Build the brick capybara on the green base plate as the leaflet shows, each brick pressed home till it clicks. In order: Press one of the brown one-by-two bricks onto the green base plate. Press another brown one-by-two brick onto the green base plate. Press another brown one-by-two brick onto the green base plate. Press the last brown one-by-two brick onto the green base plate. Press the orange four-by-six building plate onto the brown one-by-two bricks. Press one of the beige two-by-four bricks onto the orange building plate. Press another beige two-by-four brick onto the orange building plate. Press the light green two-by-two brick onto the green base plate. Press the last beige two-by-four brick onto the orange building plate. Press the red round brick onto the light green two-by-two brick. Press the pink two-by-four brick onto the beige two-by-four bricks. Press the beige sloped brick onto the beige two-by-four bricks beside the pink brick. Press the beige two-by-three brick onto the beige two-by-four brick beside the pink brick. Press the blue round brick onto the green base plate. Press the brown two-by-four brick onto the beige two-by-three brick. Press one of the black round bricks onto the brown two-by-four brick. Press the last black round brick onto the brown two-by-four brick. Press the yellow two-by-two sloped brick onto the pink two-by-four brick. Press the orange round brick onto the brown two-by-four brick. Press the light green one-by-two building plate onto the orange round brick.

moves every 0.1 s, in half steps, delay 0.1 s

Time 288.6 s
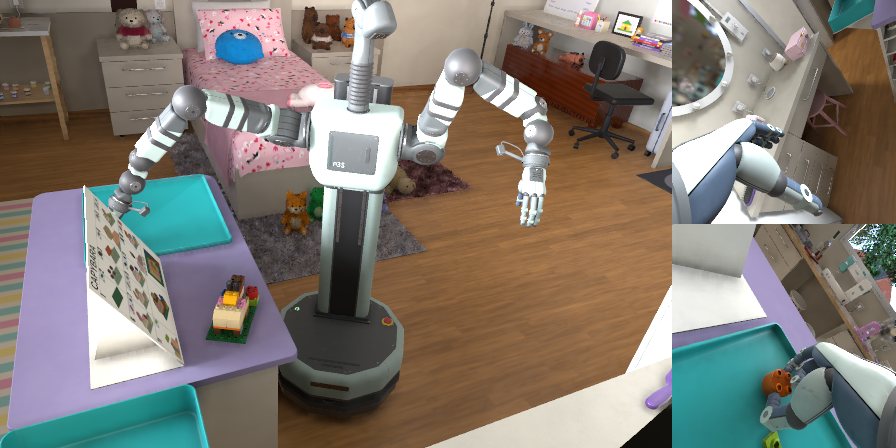C532 R349724560500600500420500439018t514517590i514558591m506537561r492534554e410621586 L628661531500600500514500599081t513510603i518411604m503410605r489410602e583582569

R504468503t501508498i501492498m500500497r500500498
R509442505500498500500r500500498
R518420505500492500500m500500497r500500498
R550416512500478500500r500500498
R583424520500464500500
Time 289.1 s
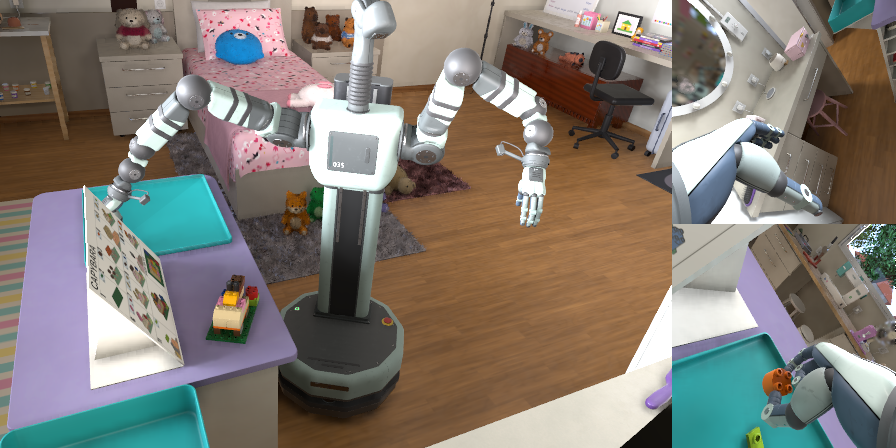C532 R350712560500600500422500437016t514519590i514558591m506537557r492534551e414612587 L628661531500600500514500599081t513510603i518411604m503410605r489410602e583582569

R605442525500454500500m500500498r500500498
R618458526502446499500
R624468519502444499500
R627472506500442500500m500501499r499501499
R626476486499442498500
